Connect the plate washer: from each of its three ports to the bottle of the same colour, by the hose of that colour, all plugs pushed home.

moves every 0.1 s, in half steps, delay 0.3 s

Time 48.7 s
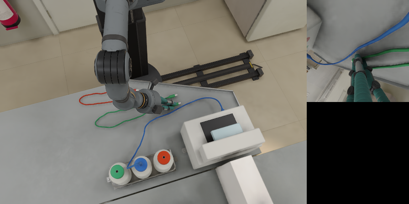C568 R516750348564574520429567478011e469637331

R497468498496498499500
R488452496488498499500
R480438490478496496500
R472430484469492494500
R466426479462490494500
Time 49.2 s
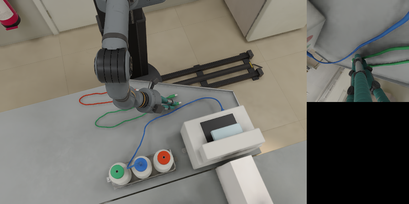C568 R516747348564574519429567476011e468633331

R461424475456490494500
R458424473454488498500
R457426470453488502500
R457430464454488505500e458432548
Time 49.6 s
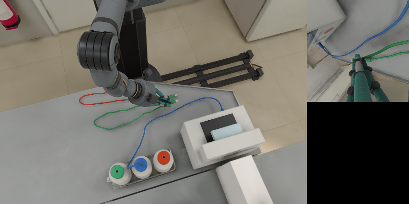C568 R510732345566575505433561459011e461618333

R456434459454490508500
R456436456455490513500
R454440452455490516500
R453446446457490520500
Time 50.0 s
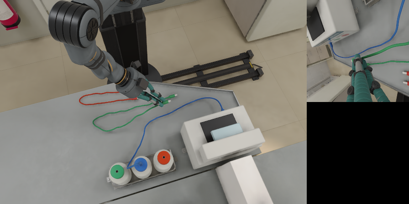C568 R501716338565575484436542435011e450603341

R454450442459490524500
R455456438461492528500
R454460435463492529500e544476564
R452468431466492532500e549484558
